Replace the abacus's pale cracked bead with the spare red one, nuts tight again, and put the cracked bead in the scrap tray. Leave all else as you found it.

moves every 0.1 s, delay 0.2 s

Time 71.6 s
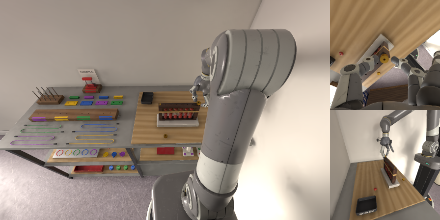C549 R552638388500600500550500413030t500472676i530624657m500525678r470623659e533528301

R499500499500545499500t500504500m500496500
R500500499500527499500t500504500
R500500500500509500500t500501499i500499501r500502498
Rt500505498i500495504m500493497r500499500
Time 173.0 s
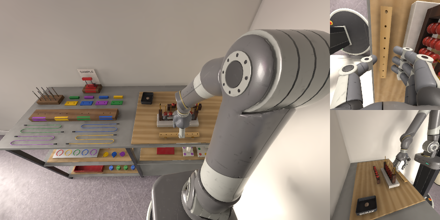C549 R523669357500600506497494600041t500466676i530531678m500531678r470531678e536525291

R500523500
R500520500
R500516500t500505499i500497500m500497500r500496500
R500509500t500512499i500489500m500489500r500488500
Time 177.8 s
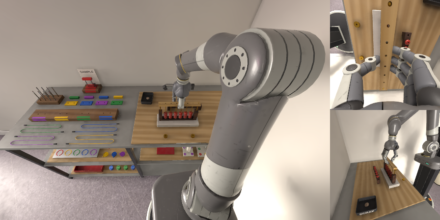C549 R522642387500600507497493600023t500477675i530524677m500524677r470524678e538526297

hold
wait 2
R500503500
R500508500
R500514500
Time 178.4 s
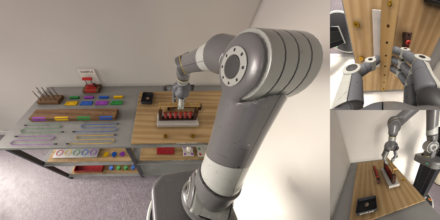C549 R522643388500600508497492600023t500477675i530524677m500524677r470524678e538527297

R500518499
R500520499
R500520500
R500516500
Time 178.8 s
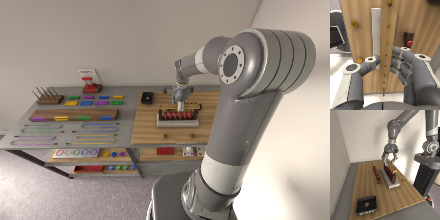C549 R522650387500600507498493600023t500477675i530524677m500524677r470524678e539528301

R500511500
hold
R500501499
hold
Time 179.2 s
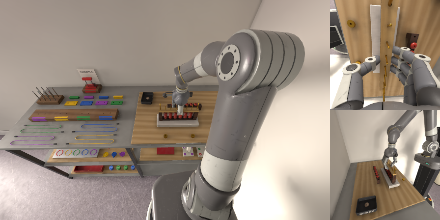C549 R522656387500600507497493600023t500477675i530524677m500524677r470524678e539529304

hold
Rt500519493i500488497m500488497r500488497
R500499500t500506498i500496499m500496499r500496499
Rt500499500i500501500m500501500r500501500
R500499501t500498500i500502500m500502500r500502500
R500494500t500497500i500503500m500503500r500503500
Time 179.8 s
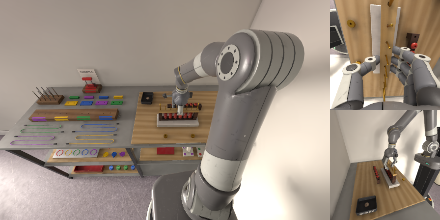C549 R522656387500600508497492600026t500475675i530525678m500525678r470524678e539529304

R500489500t500497500i500504500m500504500r500504500
R500482500t500493500i500506500m500506500r500505500
R501478500i500504500m500504500
R501481500r500503500
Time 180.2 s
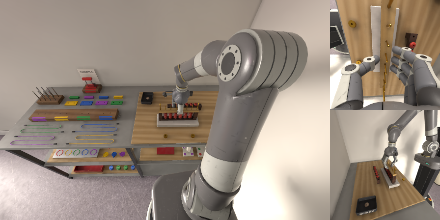C549 R522651387500600508497492600034t500472675i530529678m500529678r470529678e539528301

R500487500
R500493500
R500498500
hold
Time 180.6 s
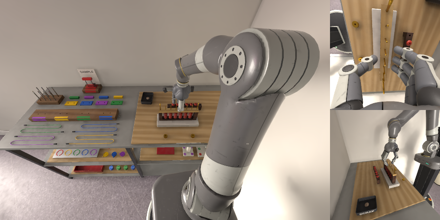C549 R522645387500600508498492600040t500467675i530531678m500531678r470531678e538527298

hold
Rt500496502i500505502m500503501r500505501
Rt500482506i500523504m500517505r500521503
Rt500461506i500557500m500538505r500553501
Rt500449500i500572488m500551500r500581483
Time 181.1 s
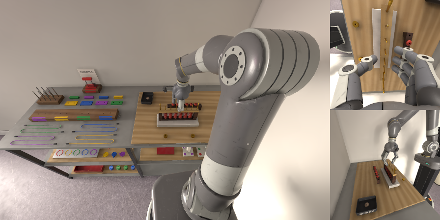C549 R522645387500600507497492600049t500463677i530538680m500536680r470537679e538527298

Rt500458496i500563480m500543495r500563482
Rt500475495i500541478
Rt500485496i500519487r500516489
Rt500491497i500511492r500512491
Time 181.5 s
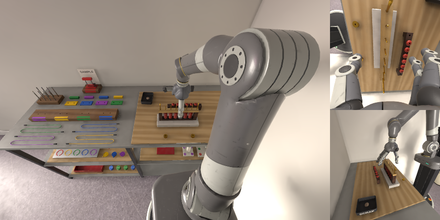C549 R522645387500600507497493600148t500415678i530613666m500587679r470613666e538527298

Rt500495498i500506495
R499497505t500507499m500491500
R497493513t500511499m500488500
R495487524t500511500i500502498m500488500e505506517
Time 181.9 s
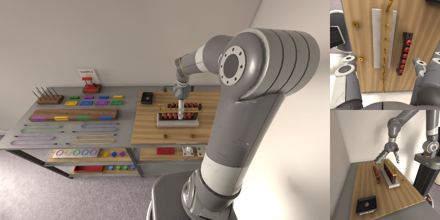C549 R521644389500600508497492600149t500412677i530622660m500585678r470624658e538527299

R492480536t500509499m500489499
R491476544499500500500t500508500m500489500
R490478545t500507500m500488500
R491489539t500507500m500488500
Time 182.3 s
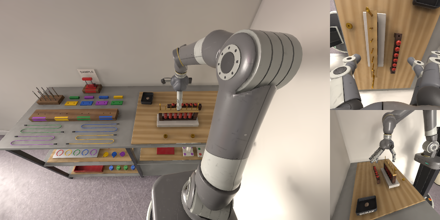C549 R518636403500600506497494600126t500422676i530621661m500572678r470624658e539531309

R493506530t500507499m500488500
R496525519t500507499m500488500
R499543509t500508499m500488500
R500552501t500509500m500488500
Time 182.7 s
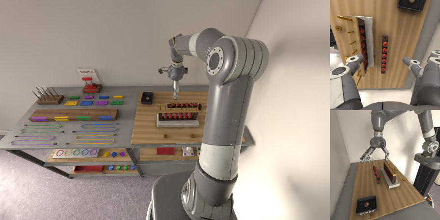C549 R515638417500600506498494600104t500430676i530621660m500558678r470624658e539539322

R500553499500500500500t500509500m500488500
R500546499t500510500m500488500
R500534499t500510500m500488500e504510511
R500519499t500510500m500488500
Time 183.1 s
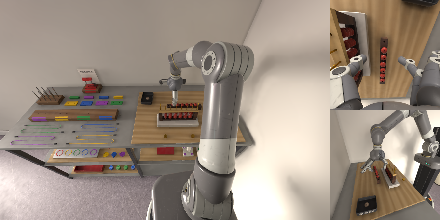C549 R515660417500600505497495600080t500440676i530621660m500543678r470624658e539545330

Rt500510500m500489500
R500501500t500512500m500495500
Rt500512500m500496500
Rt500512500
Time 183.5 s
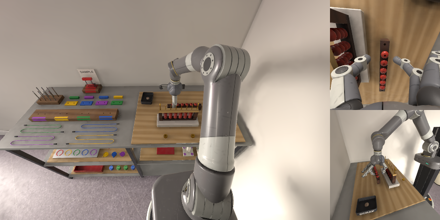C549 R515665417500600506498494600056t500451676i530621660m500531678r470624658e540547332

Rt500512500
Rt500504500
Rt500506499i500502498m500488497r500499500
Rt500503500i500504496m500499500r500501499
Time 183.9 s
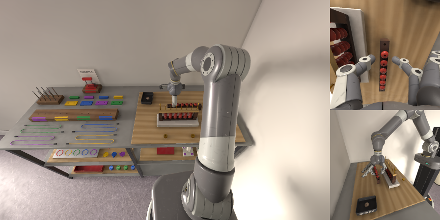C549 R515665417500600506498494600043t500463676i530621660m500529678r470624658e540546332

Rt500505500m500502500
Rt500502500i500504496m500501501
Rt500503500i500505496m500503501r500504496
Rr500503497
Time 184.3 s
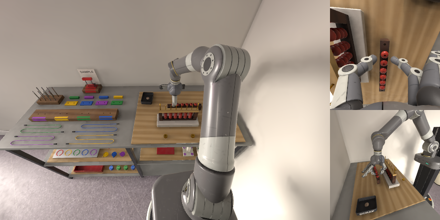C549 R515665417500600506498494600037t500467676i530620661m500527678r470622659e540546332

R500504500
R500511500r500504497
R500516500500501500500
R500516500r500502498
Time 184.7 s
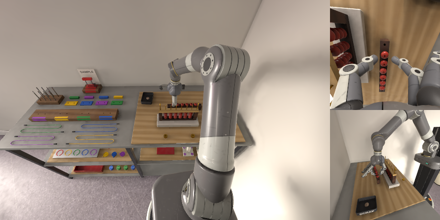C549 R515668417500600506498494600036t500468676i530623659m500528678r470623659e540547333

R500512500t500508500m500494500
R500506500t500510500
Rt500505500
Rt500505500m500494500
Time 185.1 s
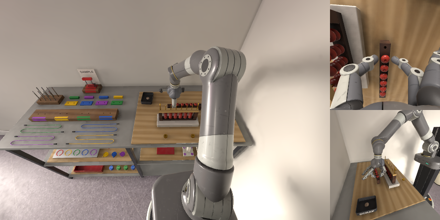C549 R515673417500600506498494600028t500473676i530623659m500525678r470625657e540549335

Rt500501500i500501499m500496499r500499501
Rt500504498i500499501m500492497r500495504
Rt500507497i500495504m500489495r500493506
Ri500491507r500493506
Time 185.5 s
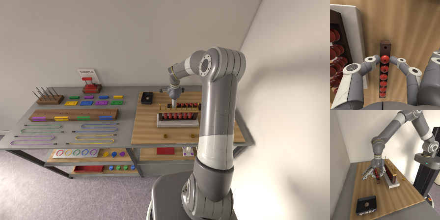C549 R515673417500600506498494600022t500476676i530622660m500521678r470622659e540549335

Rt500508498i500491507m500489497r500492506
R500494500i500492506r500492506
R500484500i500492505r500492506
R499469497i500492505m500489496r500492505
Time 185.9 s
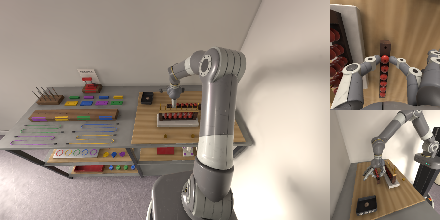C549 R515671417500600506498494600021t500476675i530612667m500521678r470613666e540549334

R497454492i500493504r500492505
R494446488i500492504r500492505
R492444485i500493504r500492505
R489453479i500494503
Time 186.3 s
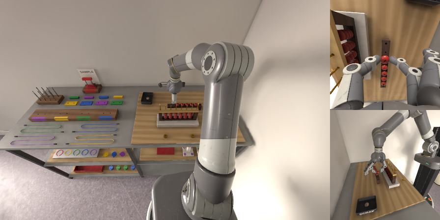C549 R514653414500600506499494600021t500476676i530604672m500521678r470605671e539541325

R485466471i500494503r500497501
R481481462
R478495455r500499500
R479504458i500498501r500497501
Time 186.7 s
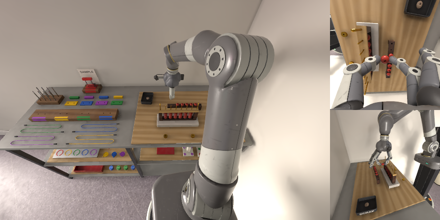C549 R507638401500600506498494600021t500476676i530597676m500521678r470599675e536532310

R485507470r500496502
R492506484
R497503494
hold
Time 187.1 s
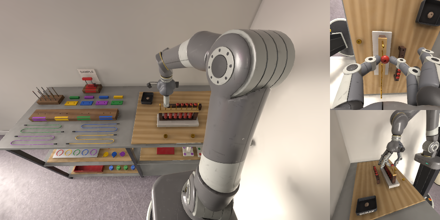C549 R501640388500600506498494600021t500476676i530595676m500521678r470596676e533528301

hold
hold
R501504501
R501507501
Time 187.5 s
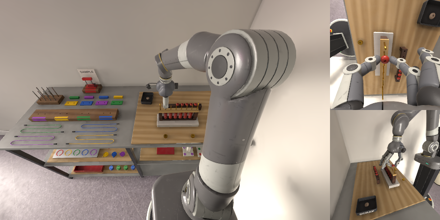C549 R500640387500600506498494600021t500476676i530595676m500521678r470595676e533528301

R500508500
R500508500
R500512500
R500516500
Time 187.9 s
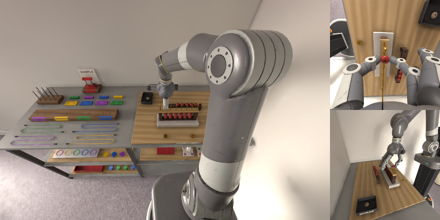C549 R501644388500600506498494600021t500476676i530595676m500521678r470595676e533528303

R500518501e504504510
R500517500t500506498m500492497r500499500
R501511500t500502499m500497499r500499500
Rt500499500m500501500r500501500
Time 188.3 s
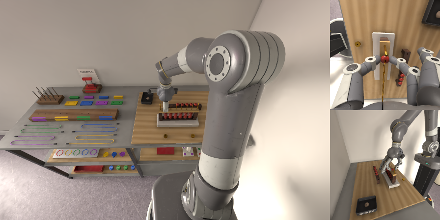C549 R500651387500600505499495600021t500476676i530595676m500521678r470595676e534530307

R500500500t500498500m500502500r500501500
Rt500497500m500503500
Rt500496500m500504500
Rt500494500i500514492m500505500r500514492
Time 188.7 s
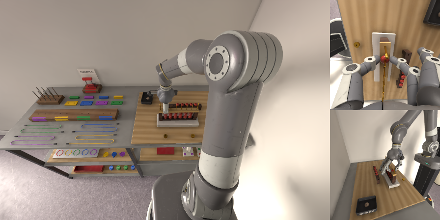C549 R500652388500600506498494600026t500474676i530595676m500524678r470596676e534530307

Rt500496500i500522487r500517490
Rt500497500i500523486r500517490
R500494500i500516489r500516489
R500485500i500509492m500501500r500513490
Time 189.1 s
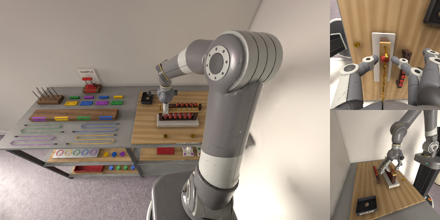C549 R500652388500600506498494600035t500469676i530614666m500528678r470611668e534530307

R503475504i500505495
R509467511i500504496r500505495
R517470522i500503497
R525479532i500503497
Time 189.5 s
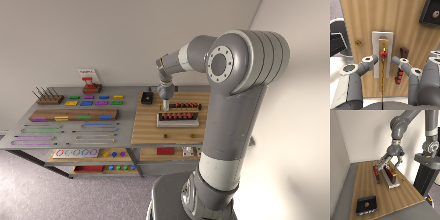C549 R502642390500600506498494600036t500469676i530619662m500529678r470623658e535529303

R528496536
R526513533i500503497
R523528528i500503497
R520540525
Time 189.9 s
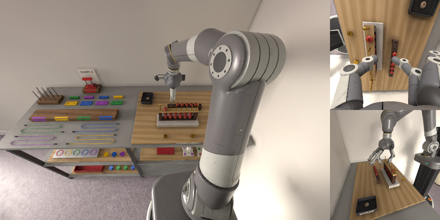C549 R513639404500600505498495600037t500469676i530617663m500529678r470624657e538533312

R518545523i500505496
R516545522
R512537517
R507528509i500505496
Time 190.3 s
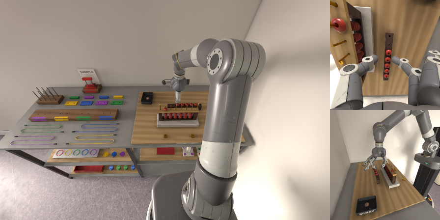C549 R522657415500600505499495600037t500469676i530619662m500529678r470624657e542542326

R503516503i500504496
R500506500
Ri500504496
Ri500503497
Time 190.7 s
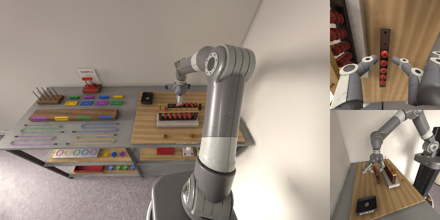C549 R524666417500600505498495600037t500469676i530621661m500529678r470624657e543546331

hold
hold
R500507500i500503497
R500514500e504506506
R500517500i500503497
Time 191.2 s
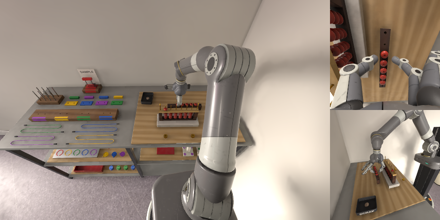C549 R524666418500600506498494600037t500469676i530620661m500529678r470624657e543546331

R500515500t500504500i500506495m500496500
R499509500m500497500
R499504500t500504499i500504496m500495499r500498502
Rt500503500i500503497m500497500r500501500
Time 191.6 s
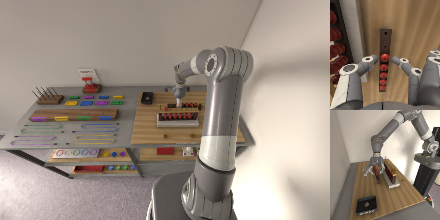C549 R524672418500600506498494600034t500470676i530620661m500528678r470624657e543549334

Rt500505500m500495500
hold
Rt500504500m500496500
Rt500501499m500498499r500499501
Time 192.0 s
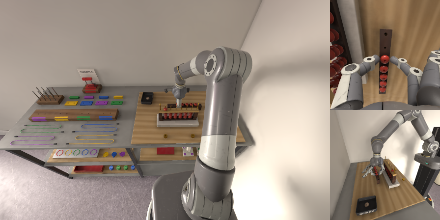C549 R524673418500600506498494600025t500474676i530621661m500523678r470625657e543549334

Rt500503499i500502498m500493498r500497502
R500498500t500506498i500497502m500489496r500493506
R500489499t500507498i500493505m500489496r500493506
R500476499t500508497i500493506m500489496r500492506
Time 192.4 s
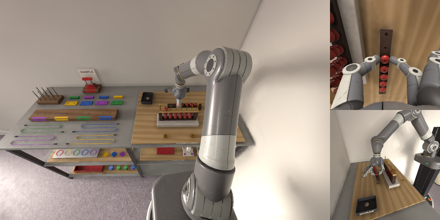C549 R524673417500600506498494600022t500475676i530619662m500521678r470622659e543549334

R498461495i500496503r500492506
R495449490i500498501r500492506
R493444486t500507498i500498501r500492505
R492447482i500497502r500492505
